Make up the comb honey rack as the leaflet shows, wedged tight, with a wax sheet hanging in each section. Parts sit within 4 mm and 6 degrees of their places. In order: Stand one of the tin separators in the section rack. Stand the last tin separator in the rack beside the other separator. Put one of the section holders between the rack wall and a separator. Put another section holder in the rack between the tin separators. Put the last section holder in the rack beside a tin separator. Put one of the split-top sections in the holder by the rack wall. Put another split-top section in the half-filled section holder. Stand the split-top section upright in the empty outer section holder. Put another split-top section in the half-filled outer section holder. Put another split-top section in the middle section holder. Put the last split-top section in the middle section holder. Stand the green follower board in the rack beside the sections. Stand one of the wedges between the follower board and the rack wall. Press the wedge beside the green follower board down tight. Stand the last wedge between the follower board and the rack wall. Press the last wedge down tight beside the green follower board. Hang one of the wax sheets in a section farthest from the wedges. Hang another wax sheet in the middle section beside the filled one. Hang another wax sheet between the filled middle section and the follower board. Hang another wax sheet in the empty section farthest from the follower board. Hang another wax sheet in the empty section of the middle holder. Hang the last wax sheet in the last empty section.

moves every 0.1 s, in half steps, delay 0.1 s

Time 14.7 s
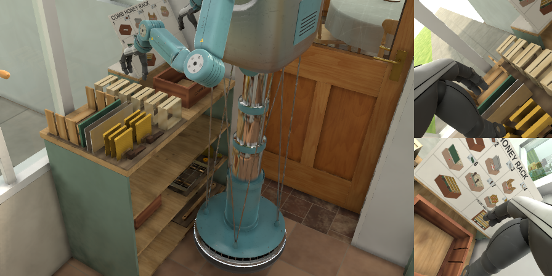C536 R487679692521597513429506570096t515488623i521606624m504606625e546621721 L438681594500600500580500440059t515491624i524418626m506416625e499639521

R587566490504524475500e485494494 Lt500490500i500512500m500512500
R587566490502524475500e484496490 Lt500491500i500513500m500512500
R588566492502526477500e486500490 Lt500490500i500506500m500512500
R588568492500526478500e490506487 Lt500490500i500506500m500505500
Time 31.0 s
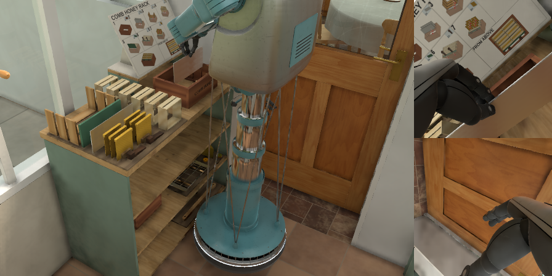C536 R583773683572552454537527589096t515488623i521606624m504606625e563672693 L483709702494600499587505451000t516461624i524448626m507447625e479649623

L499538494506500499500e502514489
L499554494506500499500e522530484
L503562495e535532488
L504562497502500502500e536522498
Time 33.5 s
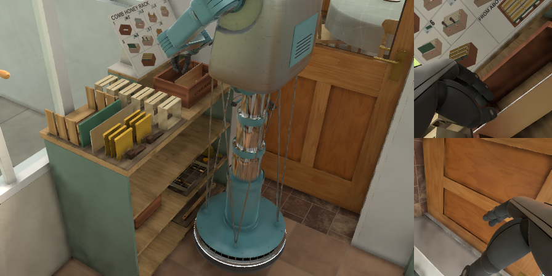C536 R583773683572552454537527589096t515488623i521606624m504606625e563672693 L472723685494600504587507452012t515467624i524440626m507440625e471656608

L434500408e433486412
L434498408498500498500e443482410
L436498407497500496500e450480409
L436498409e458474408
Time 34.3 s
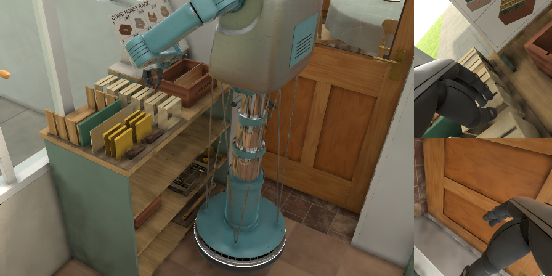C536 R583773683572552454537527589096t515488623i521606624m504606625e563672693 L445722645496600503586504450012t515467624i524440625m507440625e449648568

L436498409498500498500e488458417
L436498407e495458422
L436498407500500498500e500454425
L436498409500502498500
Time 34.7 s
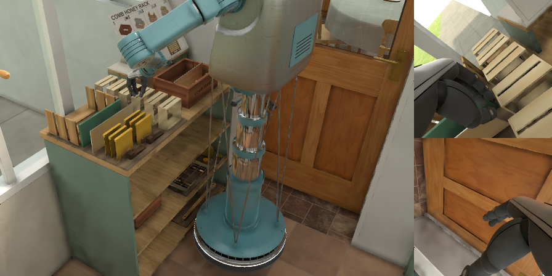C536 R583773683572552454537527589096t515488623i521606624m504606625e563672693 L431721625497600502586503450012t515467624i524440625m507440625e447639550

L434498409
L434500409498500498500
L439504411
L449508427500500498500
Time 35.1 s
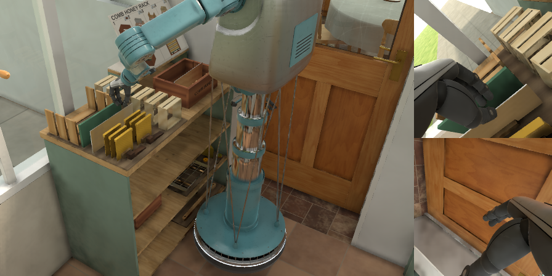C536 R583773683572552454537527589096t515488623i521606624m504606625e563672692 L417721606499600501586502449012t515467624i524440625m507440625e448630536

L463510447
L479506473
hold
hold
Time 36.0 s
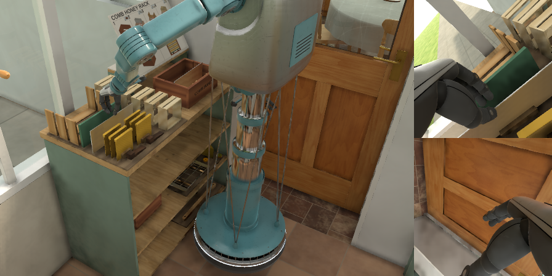C536 R583773683572552454537527589096t515488623i521606624m504606625e563672693 L411725597498600502585503448012t515467624i524440625m507440625e450628532

L502530502501500504500e500516512
L500520500
hold
hold
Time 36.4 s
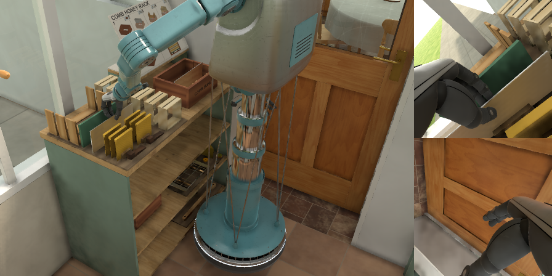C536 R583773683572552454537527589096t515488623i521606624m504606625e563672693 L412730597495600503585505448012t515467624i524440625m507440625e450632534

Lt500498500i500503500m500503500
Lt500496500i500505500m500505500
Li500506500m500505500
Lt500496500i500506500m500506500
Lt500496501i500506500m500506500
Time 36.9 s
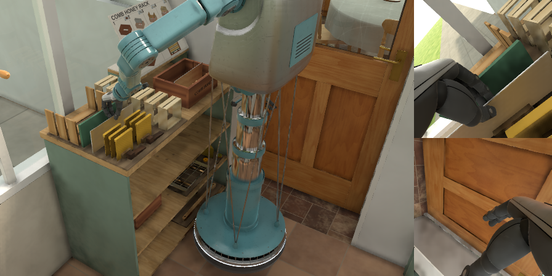C536 R583773683572552454537527589096t515488623i521606624m504606625e563672693 L412730597495600503585505448004t516464624i524444626m507444626e450632534

Lt499496500i500501499m500501499
Lt500499500i499503499m499502499
Lt500494497i499505498m499505498
Lt501490496i498508497m499508497
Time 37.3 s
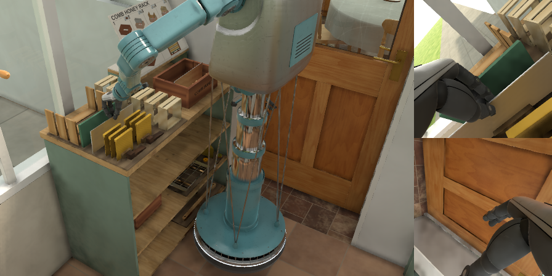C536 R583773683572552454537527589096t515488623i521606624m504606625e563672693 L411730597495600503585505448001t515461625i524446626m507446626e450632534

Lt501487495i498509497m499508496
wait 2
L502496500
L502478500
L502452500
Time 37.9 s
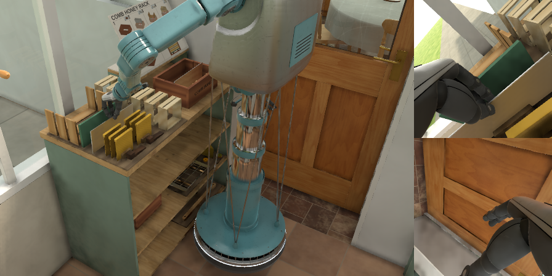C536 R583773683572552454537527589096t515488623i521606624m504606625e563672693 L411730598495600503585505448000t515461624i524447626m506447626e450632534

L500422500
L500406500t501492497
L504398510
L511400520
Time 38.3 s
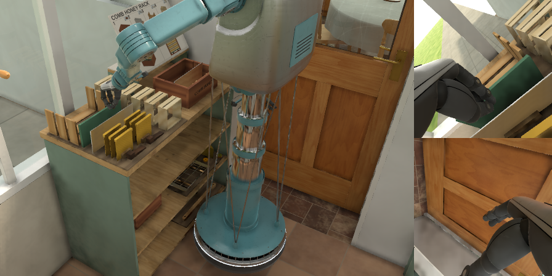C536 R583773683572552454537527589096t515488623i521606624m504606625e563672693 L412716597495600503585506448000t515457623i524450625m505450624e451623528

L526422548
L541448574
L550474591498500500500e468520554
L552492595t500499500i499503499m501501500
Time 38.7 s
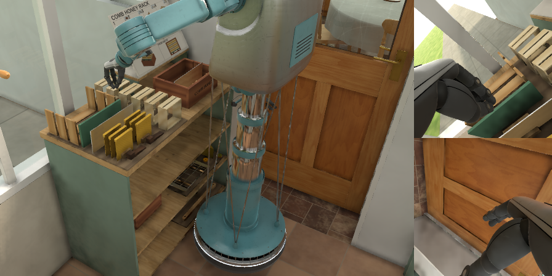C536 R583773683572552454537527589096t515488623i521606624m504606625e563672693 L417699607495600503585506448000t515457623i524450625m505450624e450619528

L552500597t500501500i500502499m501500500
L554502596498500500500
L554500596m500501500
L555500598498500502500e484536602
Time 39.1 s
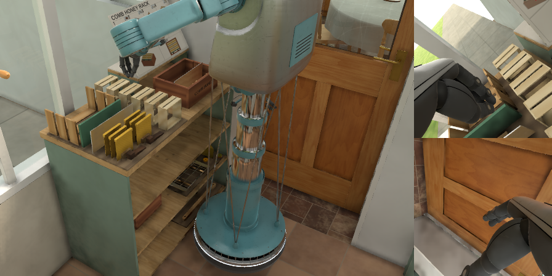C536 R583773683572552454537527589096t515488623i521606624m504606625e563672693 L428698627495600501585505448000t515459623i524450625m506450625e443627545

L553500599e491532607
L552500597e499530606
L554500596498500500500e509530606
L554500596e518526607
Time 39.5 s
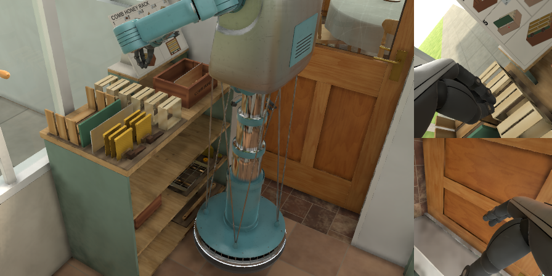C536 R583773683572552454537527589096t515488623i521606624m504606625e563672693 L440698648494600500585505448000t515459623i524450625m506450625e441634567

L554500596e524520606
L552500597498502502500e531516604
L552500597e539512603
L554500596e547508600
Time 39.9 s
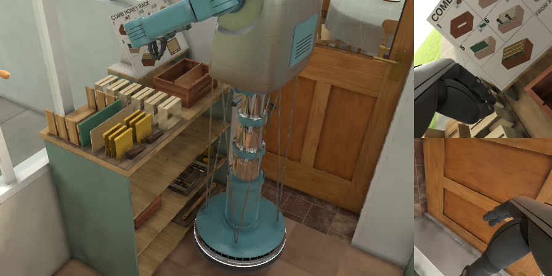C536 R583773683572552454537527589096t515488623i521606624m504606625e563672693 L451698669493600499585505448000t515459623i524450625m506450625e446639590

L554500596500500500500e554504596
L554500594e562502593
L554506594500500500500e572500590
L551512589498500502500e578498582
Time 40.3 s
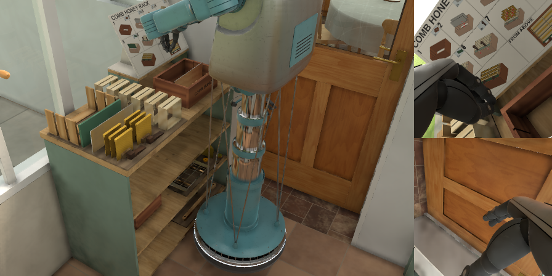C536 R583773683572552454537527589096t515488623i521606624m504606625e563672693 L462698690493600497585505448000t515459623i524450625m506450625e458640611

L540520570e571498563
L527526550
L512518526
hold
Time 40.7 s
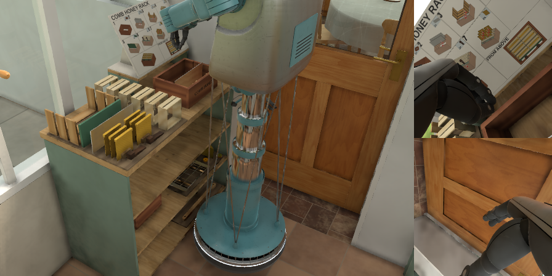C536 R583773683572552454537527589096t515488623i521606624m504606625e563672693 L471702706492600496585505448000t515459623i524450625m506450625e473640626

hold
hold
hold
L486500474i499501500
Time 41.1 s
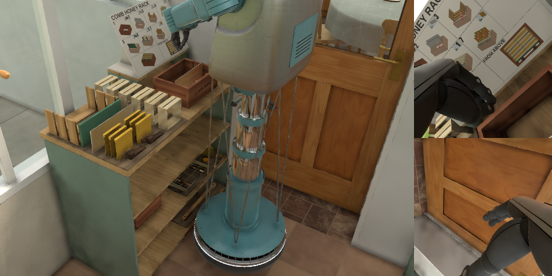C536 R583773683572552454537527589096t515488623i521606624m504606625e563672693 L472702707492600496585505448000t515459623i524450625m506450625e474640627

L471500446t500501500i500499500m500498500
L454502420502500498500t500505501i500493501m500493500
L448502407t500507501i501490501m500490500e421506414
L443500400t500507501i500492500e424500407
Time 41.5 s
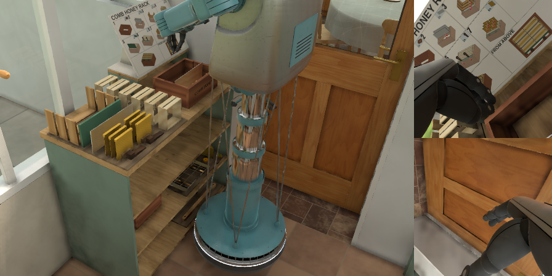C536 R583773683572552454537527589096t515488623i521606624m504606625e563672693 L466702697492600497585505448000t515460623i524448625m506448625e465642617

L443500400500500500500e433496404
L445500400502500498500e443494400
L445500400e450488397
L443502400e458484395
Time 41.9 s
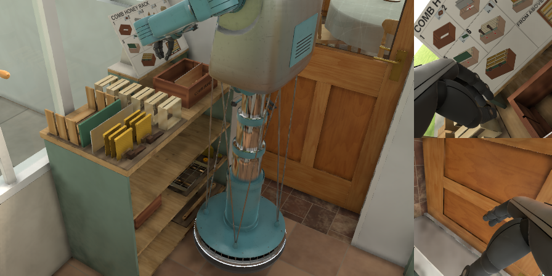C536 R583773683572552454537527589096t515488623i521606624m504606625e563672693 L454702675493600499585505447011t515467624i524440625m506440625e450642596

L443502400e466480394
L445502400500500498500e476478392
L445500400502500498500e484472391
L445500400e491468394
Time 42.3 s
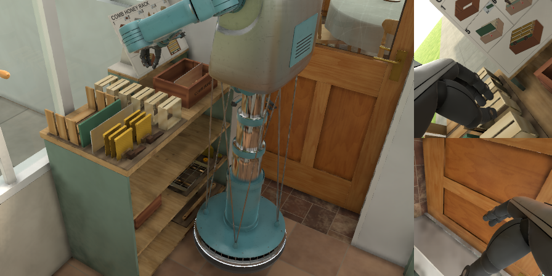C536 R583773683572552454537527589096t515488623i521606624m504606625e563672693 L443703654494600499585505447012t515467624i524440625m506440625e443638573

L445500400e499466397
L443500402502498500500e506462400
L443500402e513458405
L443500400502500500500
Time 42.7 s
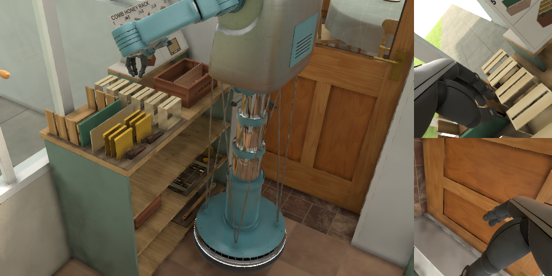C536 R583773683572552454537527589096t515488623i521606624m504606625e563672693 L431703632495600501585505448012t515467624i524440625m506440625e442630550

L445504400
L446518404
L449538409502500498500
L457562424
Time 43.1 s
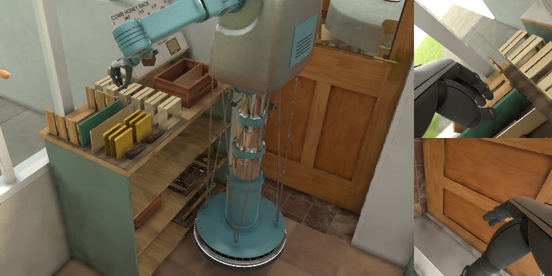C536 R583773683572552454537527589096t515488623i521606624m504606625e563672693 L419704611495600502585505448012t515467624i524440625m506440625e448622533

L466578439
L477576461
L488562478
L496534490e498512511
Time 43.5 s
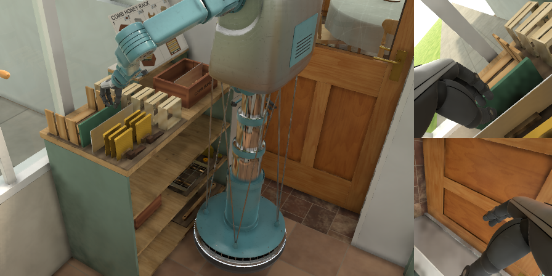C536 R583773683572552454537527589096t515488623i521606624m504606625e563672693 L411719598496600502585505448012t515467624i524440625m506440625e450625530

hold
hold
L500500502
L500504500
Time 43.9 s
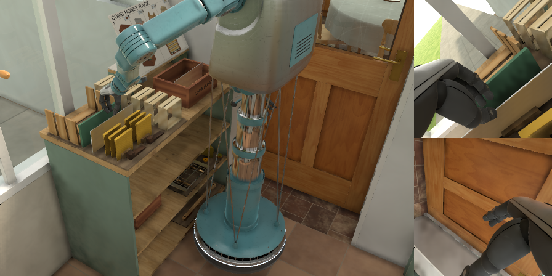C536 R583773683572552454537527589096t515488623i521606624m504606625e563672693 L411723596496600502585505448012t515467624i524440625m506440625e450627531

L500514500503498504500
L500528502506498509500
L500534502505498507500
L500532500
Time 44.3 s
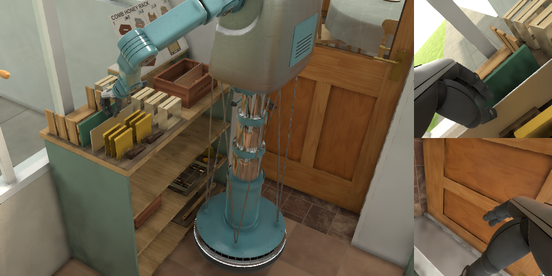C536 R583773683572552454537527589096t515488623i521606624m504606625e563672693 L411727597492600505585509449012t515467624i524440625m506440625e451630532

L500520500
hold
L500500500
Lt500497500i500503500m500502500
Lt500495500i500505500m500504500
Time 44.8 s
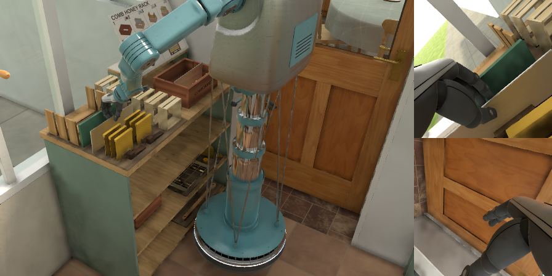C536 R583773683572552454537527589096t515488623i521606624m504606625e563672693 L411731597492600505586510449012t515467624i524440625m506440625e452633533

Lt500495500i500505500m500504500
Lt500495500i499505500m500505500
Lt500495500i499505500m500505500
Lt500495500i500503500m500505500
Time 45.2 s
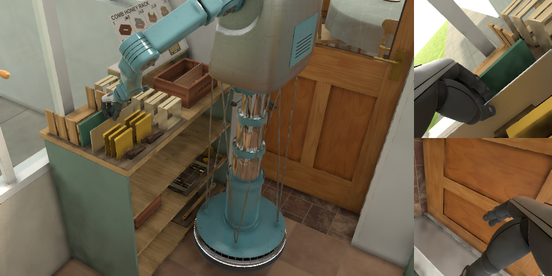C536 R583773683572552454537527589096t515488623i521606624m504606625e563672693 L411731597492600505586510449002t515462625i524445626m506444625e452633533

Lt500497499i500502499m500501500
Lt501492497i499504498m500502498
Lt501487495i498507497m499504497
Lt501487495m499505497
Lt501486495i498508497m499506497
